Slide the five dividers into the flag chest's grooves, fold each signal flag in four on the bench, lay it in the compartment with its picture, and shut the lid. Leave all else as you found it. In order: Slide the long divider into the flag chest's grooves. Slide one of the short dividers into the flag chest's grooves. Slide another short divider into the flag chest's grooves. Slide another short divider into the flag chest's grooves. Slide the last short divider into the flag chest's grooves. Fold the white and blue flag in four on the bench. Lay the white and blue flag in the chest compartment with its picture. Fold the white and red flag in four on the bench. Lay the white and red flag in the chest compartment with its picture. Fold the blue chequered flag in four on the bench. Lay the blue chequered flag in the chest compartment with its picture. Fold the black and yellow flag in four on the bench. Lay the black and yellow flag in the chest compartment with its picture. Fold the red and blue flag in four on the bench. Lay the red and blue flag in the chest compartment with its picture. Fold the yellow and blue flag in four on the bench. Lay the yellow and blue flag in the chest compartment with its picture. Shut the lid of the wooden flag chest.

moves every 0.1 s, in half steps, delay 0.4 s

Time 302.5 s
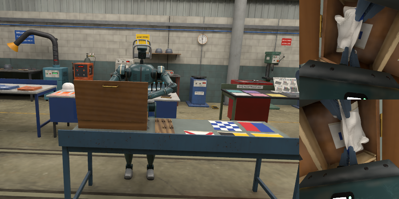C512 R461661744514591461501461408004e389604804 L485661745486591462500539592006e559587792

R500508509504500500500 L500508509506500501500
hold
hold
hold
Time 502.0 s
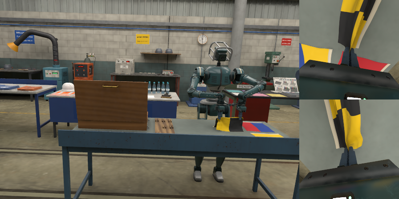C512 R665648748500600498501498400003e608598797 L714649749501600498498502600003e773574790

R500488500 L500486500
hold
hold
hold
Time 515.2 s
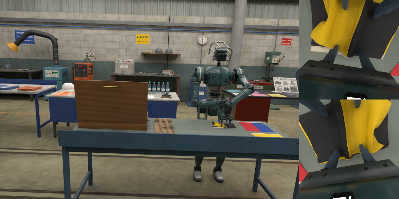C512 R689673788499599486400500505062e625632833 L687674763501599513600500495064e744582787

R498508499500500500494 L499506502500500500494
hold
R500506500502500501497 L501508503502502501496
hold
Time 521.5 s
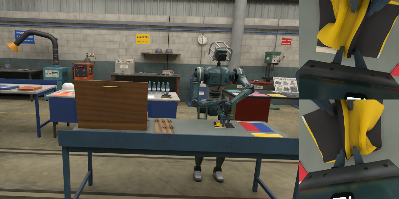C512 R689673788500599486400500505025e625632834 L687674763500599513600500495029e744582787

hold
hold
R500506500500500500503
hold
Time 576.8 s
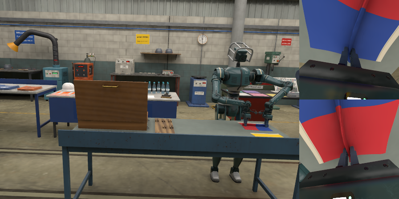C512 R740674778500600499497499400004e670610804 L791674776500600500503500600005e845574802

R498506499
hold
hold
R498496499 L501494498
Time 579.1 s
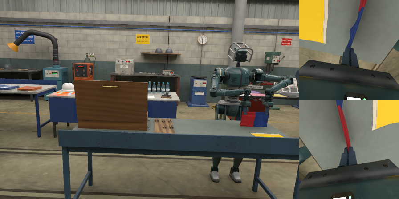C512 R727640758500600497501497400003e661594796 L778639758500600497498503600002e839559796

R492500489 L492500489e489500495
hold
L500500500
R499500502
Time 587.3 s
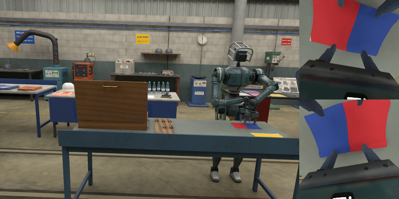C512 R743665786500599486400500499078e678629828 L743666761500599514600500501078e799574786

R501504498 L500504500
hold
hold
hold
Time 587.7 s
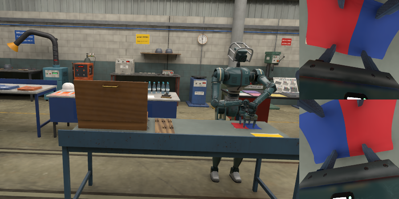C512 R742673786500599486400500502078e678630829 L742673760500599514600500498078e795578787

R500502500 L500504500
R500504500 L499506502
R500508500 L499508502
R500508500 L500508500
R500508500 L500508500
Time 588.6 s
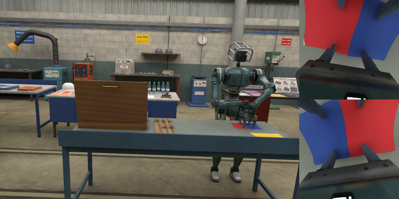C512 R743673785500599486400500502078e678630829 L742674760500599514600500498078e795579787

R500508500500500500490 L499508502500500500490
R500506500500500500490 L500508500500500500490
R500506500500500500490 L502506501500500500490
R500506500501500498492 L502506501500500500490
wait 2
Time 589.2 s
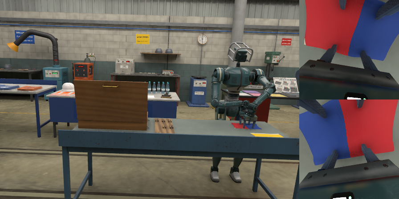C512 R743673785500599485400500502069e678630829 L742674761500599513600500498070e795579787

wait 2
R499508502500500500490 L502508501500500500490
R499508502500500500490 L502508501500500500490
R499506502502500501490 L502508501503500499492
hold
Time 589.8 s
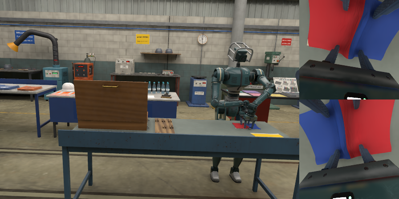C512 R743673785500599485400500502060e678630829 L742674761500599513600500498059e795579787

R500508500 L500506500
hold
hold
hold
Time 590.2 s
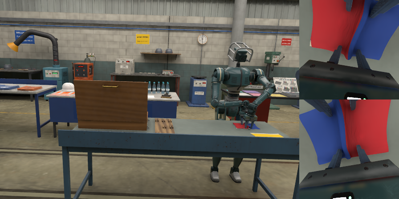C512 R743673785499599485400500502042e678630829 L742674761501599514600500498042e795579787

R500508500500500500490 L502508501500500500490
R500506500500500500490 L502508501500500500490
R499506502501500498490 L502506501500502500490
R499508502501500498492 L502506501500502500490
hold
L502508501
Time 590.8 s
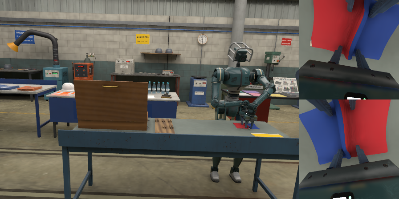C512 R743673785500599485400500502038e678630829 L742674761500599514600500498038e795580787

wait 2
R500506500502500501490 L502508501501500498490
R500506500502500501490 L502506501501500498490
R500506500500500500492 L502506501500500500493
R499506502500500500492 L502506501500500500493
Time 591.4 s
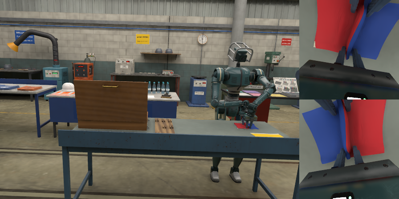C512 R743673785500599485400500502025e678630830 L742674761500599513600500498023e795579787

L503506499500500500495
hold
R499508502
hold
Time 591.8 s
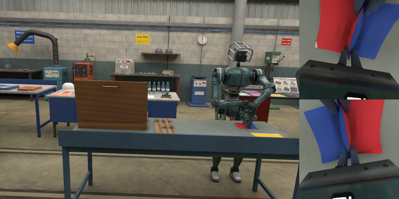C512 R743673785500599485400500502006e678630829 L742674761500599513600500498005e795579787

L502508501501500498490
hold
L503506499
hold
R499506502
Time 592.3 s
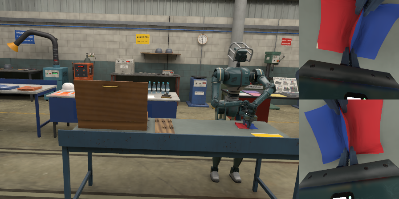C512 R743673785500599485400500503006e678630829 L742674761500599513600500498004e795579787

hold
L502508501500500500500
hold
L503506499
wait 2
R497508501
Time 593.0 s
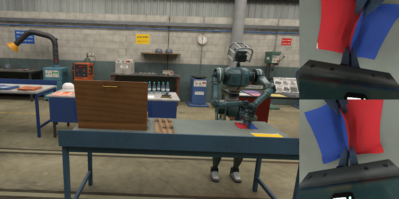C512 R743673785500599485400500503006e678630829 L742674761500599514600500498004e795580787

hold
hold
R499506502 L502508501
hold
hold
R497508501 L503506499
hold
hold
R499506502
hold
L502508501
hold
R497508501 L502506501
hold
hold
R499506502
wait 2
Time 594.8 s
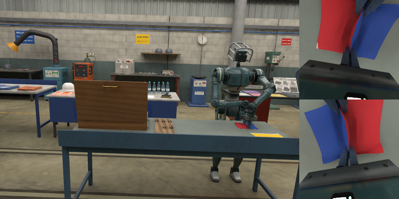C512 R743673785500599485400500503006e678630829 L742674761500599513600500498004e795580787

L503508499
R497508501
hold
L502506501
R499506502
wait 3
R497508501
hold
L503508499
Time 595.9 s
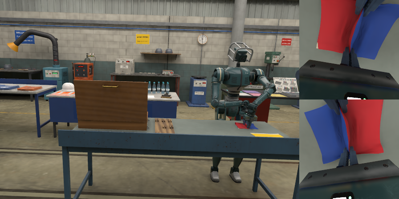C512 R743673785500599485400500502006e678630829 L742674761500599514600500498004e795580787

R499506502
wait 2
R497496501 L502496501
R497484501 L502484501
R500468500 L500468500
R500454500502502501495 L500454500500502500500
R499438497502500501500 L503440499500500500500
R497432496502494501500 L505430498502494501500e522452491
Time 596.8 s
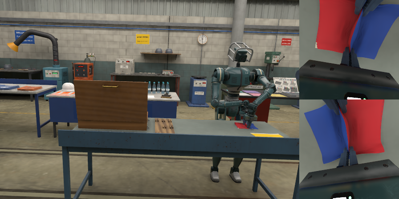C512 R742672785500599486400500502005e678630829 L742673761500599514600500498004e796579787

R493428496500484500500 L509426495502486501500e526446493
R490432493500476500500 L509432495503476499500
R487454489501472503500e484474470 L512454495502472501500
R487476489500470504500e474470467 L512474495500470504500
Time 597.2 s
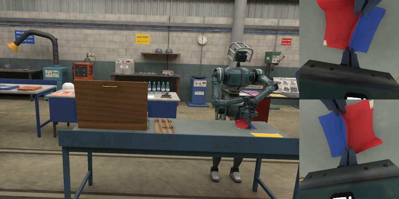C512 R742661785499599486400500502004e679629827 L742662761500599513600500498004e799573786

R487490489500470504500e468470465 L512488495499470506500
R489494490500470504500e467468464 L512494495497470505500
R489496490499468506500e467464464 L512496495497470505500
R488498488497468505500e468464465 L512498497499470506500
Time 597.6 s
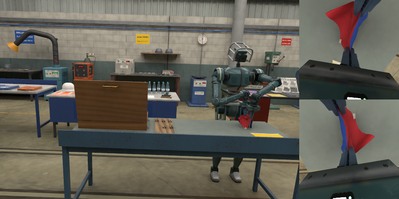C512 R740649783501599486401499484004e678625820 L745650759497599514599501516004e804563785

R488498488497470505500e471466468 L512500497499468506500
R488498488497470505500e477472478 L512500499497470505500
R489500486497470505500e482480487 L512498499497470505500
R490500484497470505500e483484489 L512498499496470507500
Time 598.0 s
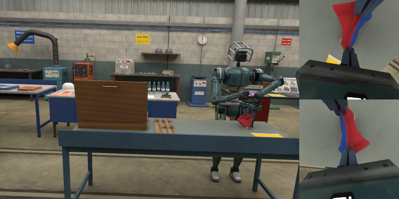C512 R738648781500599485408494461004e671618812 L747648758490599511592505538003e811561786

R490500484497470505500 L510500498495470506500
R490500484496468505500 L509500500496470505500
R492500485496470505500 L508500502496470505500
R493500483496470505500 L510500503496470505500
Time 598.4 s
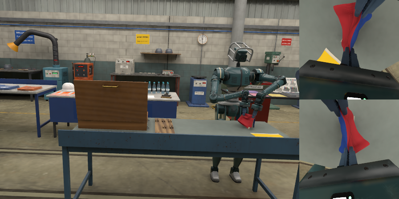C512 R735647777499598483421489440004e665611807 L750648758483598505579511560003e818559787

R493500483496470503500 L508500502496470505500
R493500483495470502500 L508498502496470505500
R493500483494470504500 L507498504496470505500
R494500481494470504500 L507500504494470504500e504488502
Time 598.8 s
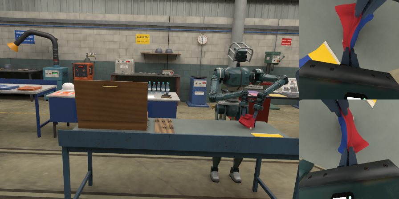C512 R733647774500598480435485426004e663609805 L752648758480598498565515574003e821558788

R494500479495468502500 L505500503494468504500e504486502
R494500479495470502500 L504498502495470502500
R496500480493470501500 L505500503495470502500
R498498481493470501500 L505500504495470502500
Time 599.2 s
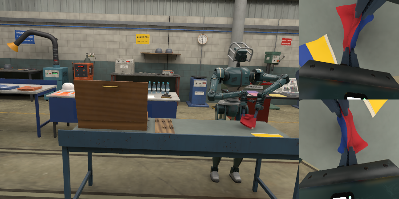C512 R732647770502597476454480414004e660606804 L753648759478597489547520586003e825556789

R498498481495470502500e488496501 L504500506495470502500
R498500481495470502500e490498502 L502500505493470501500
R497500483496474500500 L503500504495472502500
R498500486496478500500 L501500503495478502500e496498498
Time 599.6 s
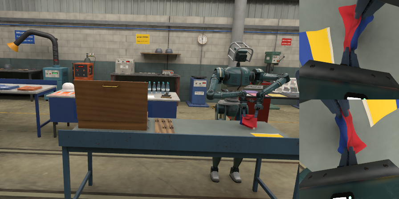C512 R731647765508596472477475406004e655602803 L754647760481596479523525594003e826554790

R501500489496484500500 L501500503497484501500
R501500494496488500500 L499500502498488499500
R500500496
hold
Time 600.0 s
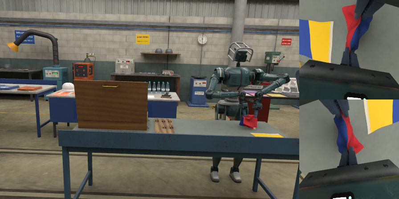C512 R731647762512595471495472404004e654601803 L755647761485595472505529595003e825555790

hold
hold
hold
hold
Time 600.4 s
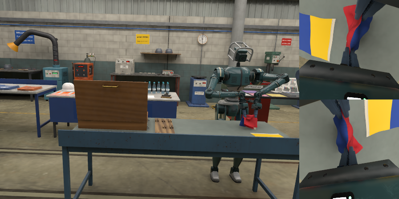C512 R731647761514594470502469405004e653600803 L755647761487594470499531595003e824555789

R500500500496500500500 L501500498495500502500
R499500497491498500500 L499500497490498502500
R500500496487498500500 L500500496487498500500
R500502491482500500500 L500500491480500499500
R499502488476500499500 L501502489476500499500
R499502488471500499500 L501502489472500502500
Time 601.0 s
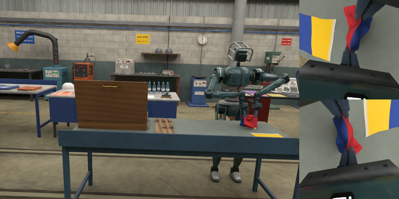C512 R731647760514593467502466406004e652600804 L755647761486593466499534594003e825555789

R500500487469500500500 L500500487470500501500
R502502487469500500500 L500500487469500500500
R500504491470502499500 L498502490469500500500e490526497
R500506496471502499500 L499508497470500501500
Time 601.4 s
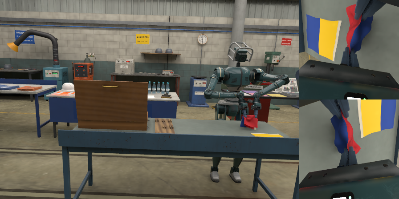C512 R731647758515588454502453412004e651601805 L755648759487588453499547588003e825557789

R499516511475500501500 L499516511475500501500
R500526527482500500500 L500526527482500500500e501556507
R501530538 L499532538e507562512
R500532545 L501534543
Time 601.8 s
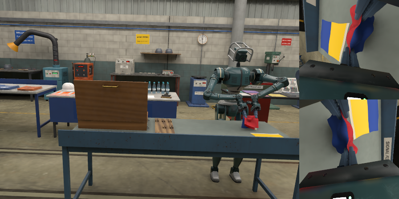C512 R731648756515575435501434424004e650605809 L755648756487575435499566575003e824563789

R500534547504500500500 L500534545504500502500
R500534547506500501500 L500534547506500501500
R500534547509500500500 L500534547509500500500e501536512
R501534547512500499500 L500536549512500499500e507542517
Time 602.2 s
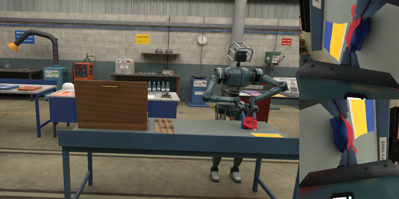C512 R731653762515568428501427432004e649610814 L755654763487568427499573568003e824574791

R501534547515500501500 L501536547513500500500e508536515
R500534547517500502500 L500534545515500501500
R500530542515500501500e498504508 L500530540516500499500
R500526536512500499500 L501526534513500500500
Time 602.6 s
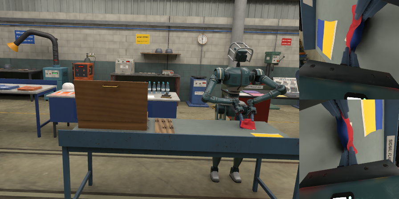C512 R730661773515572432501431428004e648614818 L755661773487571431499569572003e824582793

R501520525509500500500 L501520525509500500500
R500514518506498501500 L500514518507500499500
R500506509504498500500 L500508509
hold
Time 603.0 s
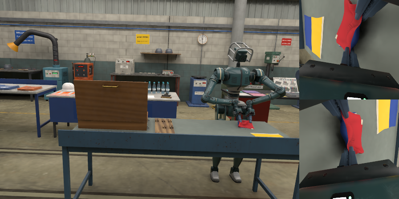C512 R730668782515579440501439420004e648616821 L754668782487578439499561579003e824588795

R500500500 L500500500
hold
R500500500500500500519 L500500500500500500519
hold
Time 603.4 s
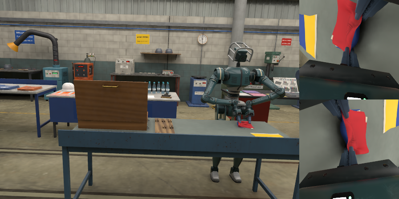C512 R730670786515581444501443418004e648616822 L754671786487581443499558582003e824590796

hold
hold
hold
hold
hold
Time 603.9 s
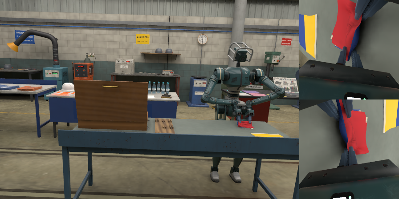C512 R730670785515581444501443418005e648616822 L755671786487581443499558582021e824590796

hold
R499496506503500499524 L499494506504500500524
R498488513507500499500 L500488513509500500500
R498482517513502502500 L502480519513500500500
R499478520515502501500 L503476521517500502500
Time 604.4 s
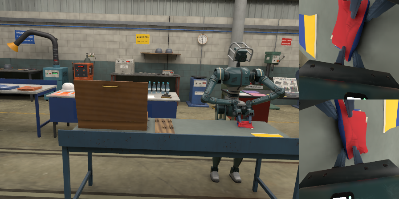C512 R730670786515581444501443418023e648616822 L755671786487581443499558582022e824590796

R500480518521500499500 L502480519520500501500
R498486513524500501500 L501484512525500499500
R499488506527500500500 L501488507528500498500
R501492503527500500500 L501492503527500500500
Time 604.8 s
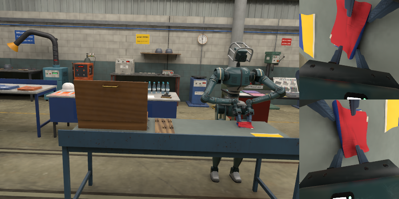C512 R730668788514584448501447415045e647615822 L755668788487584448499553585044e825588796

R500492500527500500500 L500494500527500500500e504466491
R500492500529500501500 L500494500527502500500
R500494500529500501500 L500492500527502500500
R500494500527500500500 L500492500527500500500
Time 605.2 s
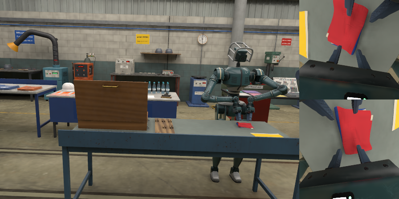C512 R730664791514592463501463407047e647613819 L755665791487592463499537593046e828582794

R500494500522500500500 L500494500525500499500
R500494500518500500500 L500496500521500499500
R501496503513500500500 L500496500513500500500
R500498500512500499500 L500496500509500500500
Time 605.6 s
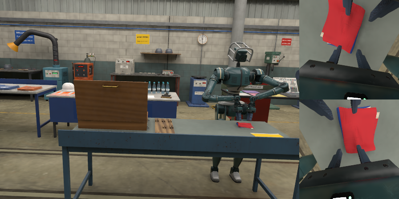C512 R730663791514598486501485401047e649611814 L755663791486598485499515599046e829575793

R500500500
L500500500502500501500
hold
hold
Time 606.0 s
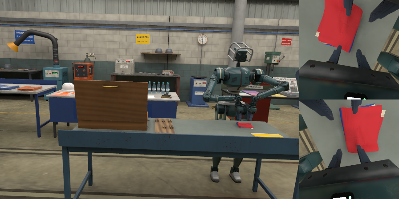C512 R730662791514599498501498400047e650610813 L755662791486599498499502600046e829573792

hold
R500510500497500501506 L498510499498500499506
R501520498495498502500 L499522497494500499500
R502534496491498500500 L497534496491500500500
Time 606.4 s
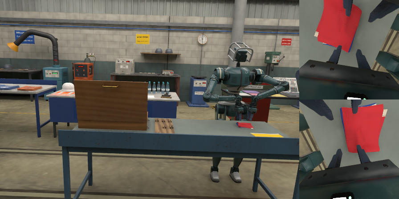C512 R730662791514599500501500400047e650610813 L755662791486599500499500600046e830573793

R502540496489500499500 L497542496491500500500
R499536497491500500500 L497538496491500500500
R499526497493500501500 L498526499494498499500
R501514498 L498512499496500500500
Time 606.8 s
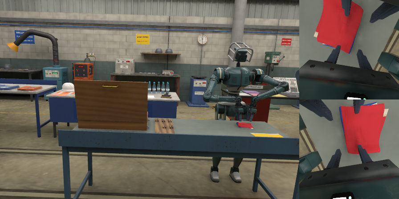C512 R730664791514599497501497400053e651611813 L755665791486599497499503600052e829575793

hold
hold
hold
R500500500 L500502500
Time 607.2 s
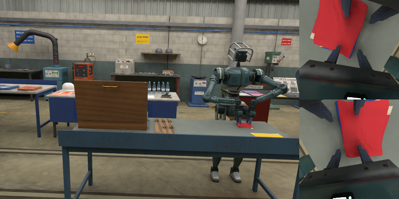C512 R730672790513599491501491400053e651613816 L754672790486599491499508600052e827580793

R500502500
R500504500 L500502500
R500506500 L500502500
L500502500
R502504501 L500504500
R503506499
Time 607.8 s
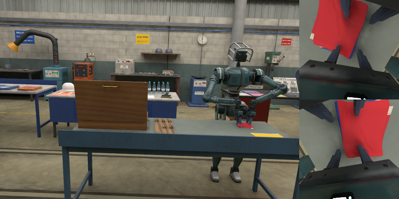C512 R730672790513599491501491400053e651613816 L754672790486599491499509600052e827581793

L500504500
R500504500
hold
hold
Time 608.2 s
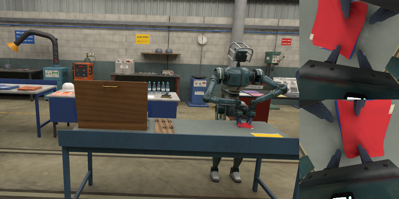C512 R730673790513599491501491400053e651613816 L754673790486599491499509600052e827581793

L498500499
L498502499
L500504500
L500504500
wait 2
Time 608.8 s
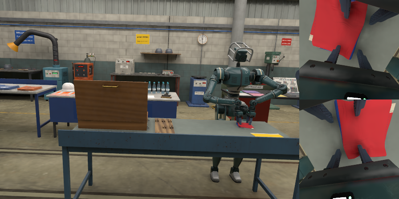C512 R730673790513599491501491400053e651614816 L754673790486599491499509600052e826581793

R500504496500500500484 L500504496500498500484
R499504488 L499504488
R499504484 L500502482
R500502491
R501502494498500499497 L500502496
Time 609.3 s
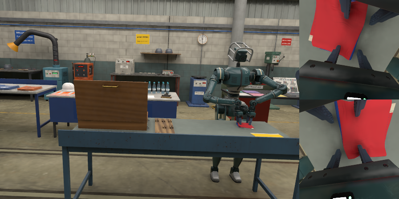C512 R730673790513599492501491400052e651614816 L754674790486599491499508600051e826582793

R501502498498500499490
hold
R500502500500500500509
hold
